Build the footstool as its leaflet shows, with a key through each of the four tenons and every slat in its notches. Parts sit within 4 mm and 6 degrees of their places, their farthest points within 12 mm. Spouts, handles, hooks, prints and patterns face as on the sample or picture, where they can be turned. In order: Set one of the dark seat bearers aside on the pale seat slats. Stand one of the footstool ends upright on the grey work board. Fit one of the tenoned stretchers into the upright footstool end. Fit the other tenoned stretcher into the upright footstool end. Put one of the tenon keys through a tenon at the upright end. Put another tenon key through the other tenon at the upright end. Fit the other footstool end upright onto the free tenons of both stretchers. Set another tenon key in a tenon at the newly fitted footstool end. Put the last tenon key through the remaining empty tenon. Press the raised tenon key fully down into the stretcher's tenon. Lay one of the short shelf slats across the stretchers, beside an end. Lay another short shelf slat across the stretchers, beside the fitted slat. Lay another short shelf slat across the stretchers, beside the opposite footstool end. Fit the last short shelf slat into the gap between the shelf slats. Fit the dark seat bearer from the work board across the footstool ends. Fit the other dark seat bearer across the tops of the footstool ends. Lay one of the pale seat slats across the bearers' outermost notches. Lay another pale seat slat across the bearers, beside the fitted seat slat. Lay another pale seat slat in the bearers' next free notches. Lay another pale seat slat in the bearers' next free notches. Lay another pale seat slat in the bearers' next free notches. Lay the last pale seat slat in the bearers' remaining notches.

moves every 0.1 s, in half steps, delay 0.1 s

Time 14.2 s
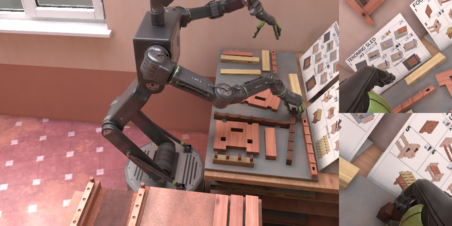C540 R642789585515599495596484475016t516530624i518561625m504561625r487561621l472561609e546735552 L616728665499600500401499516096t515512623i521394624m504394625r487393622l472396602e555716724

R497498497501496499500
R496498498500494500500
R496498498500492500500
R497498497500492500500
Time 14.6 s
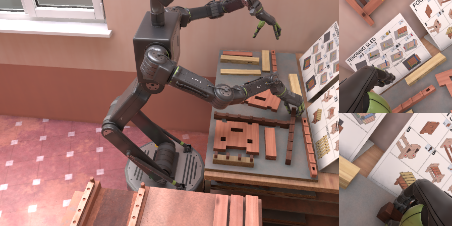C540 R641789585515599496596484478015t516531624i518561625m504561625r487560621l472560609e545735550 L616728665499600500401499516096t515512623i521394624m504394625r487393622l472396602e555716724

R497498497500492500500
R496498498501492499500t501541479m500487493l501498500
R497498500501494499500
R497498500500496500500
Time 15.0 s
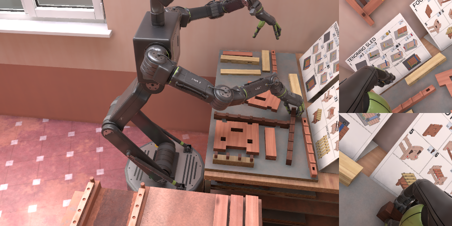C540 R641789585515599497597484484015t517531624i517562625m504560625r487559620l473559609e545735548 L616728665499600500401499516096t515512623i521394624m504394625r487393622l472396602e555716724

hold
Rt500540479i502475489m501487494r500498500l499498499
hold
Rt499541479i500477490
